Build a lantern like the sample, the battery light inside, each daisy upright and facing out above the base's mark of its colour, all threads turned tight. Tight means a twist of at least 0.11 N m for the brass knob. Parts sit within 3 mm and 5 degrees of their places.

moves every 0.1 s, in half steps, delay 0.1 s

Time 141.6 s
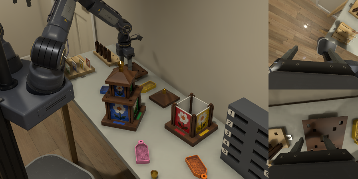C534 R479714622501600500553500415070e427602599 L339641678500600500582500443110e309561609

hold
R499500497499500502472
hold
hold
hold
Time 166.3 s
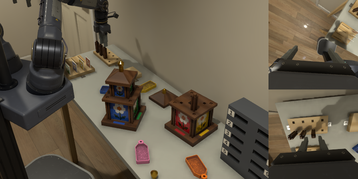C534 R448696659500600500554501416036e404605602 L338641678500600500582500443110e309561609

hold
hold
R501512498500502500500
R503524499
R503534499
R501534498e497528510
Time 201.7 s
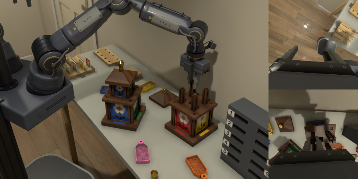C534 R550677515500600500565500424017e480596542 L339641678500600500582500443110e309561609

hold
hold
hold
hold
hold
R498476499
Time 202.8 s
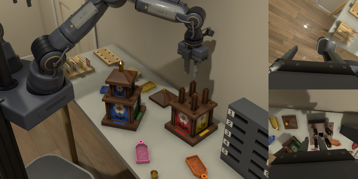C534 R546663518500600500568500426032e475588542 L339641678500600500582500443110e309561609

R386516576500470500500e409426532
R386520576500470500500e412434522
R387522574499468502500e416444510
R383524577499468502500e417450504
R385522578500468500500e421458500
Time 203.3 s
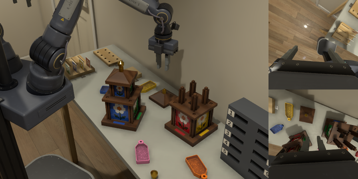C534 R515668540501600500586500449026e449568549 L339641678500600500582500443110e309561609

R388520577502470501500e428464499
R386522576501470503500
R388522577499470502500
R385522578500468500500
R385522578500468500500e439486509
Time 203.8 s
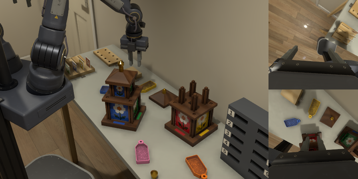C534 R490673558500600500596500472026e434562548 L339641678500600500582500443110e309561609

R386522576502470501500e442492517
R385524578502468501500
R389522575502468501500
R389522575499470502500
R389522575499470502500e445508532
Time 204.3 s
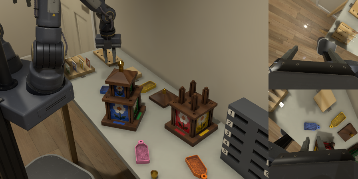C534 R461679577500600500600500500026e419559552 L339641678500600500582500443110e309561609

R388522577502468501500e441512535
R388522577502468501500
R388522577502470501500
R388522577502470501500
R388522577501470503500e440526537
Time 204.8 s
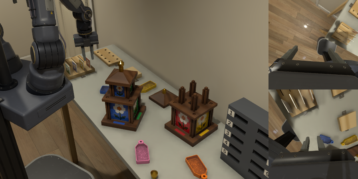C534 R432685597501600500596499527026e404563561 L338641678500600500582500443110e309561609

R388520577501470503500
R391522576502470501500
R405530566502472501500
R422538554501478503500
R453542534501488503500
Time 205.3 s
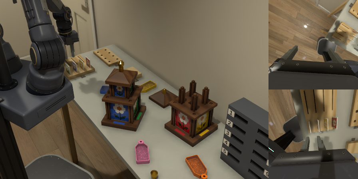C534 R406692616501600500586500550026e389570570 L338641678500600500582500443110e309561609

R479542514502494501500e490528533
R497534501e496520525
R501526498e501516521
R503514499e502510513
hold
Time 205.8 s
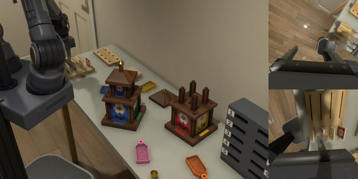C534 R401702619500600500584500554026e386577578 L338641678500600500582500443110e309561609

hold
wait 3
R502500496
R504500497
hold
hold
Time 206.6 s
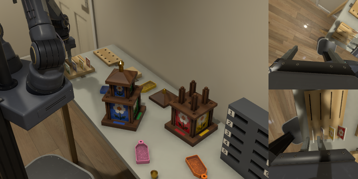C534 R402702619500600500584500554026e387577578 L338641678500600500582500443110e309561609

hold
R499514497
R498528499500502500500
R500536500
R501532498
R501520498
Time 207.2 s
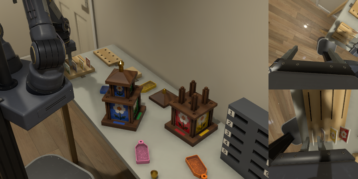C534 R401708619500600500585500553026e387581582 L338641678500600500582500443110e309561609

hold
hold
R500498496500500500474
hold
hold
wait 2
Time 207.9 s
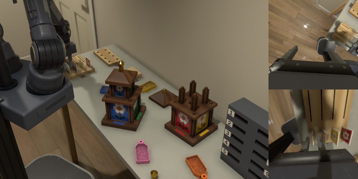C534 R401709619500600500585500553016e387582583 L338641678500600500582500443110e309561609

hold
hold
hold
hold
hold
R503476499
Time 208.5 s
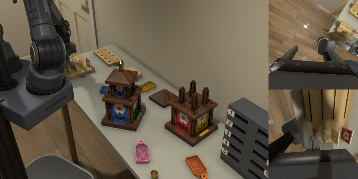C534 R401709619500600500585501553002e388582583 L338641678500600500582500443110e309561609

R506452497
R526432480503508499500
R551428459500514500500e518448444
R578438437500522500500e535450446
R598450425500528500500e549454449
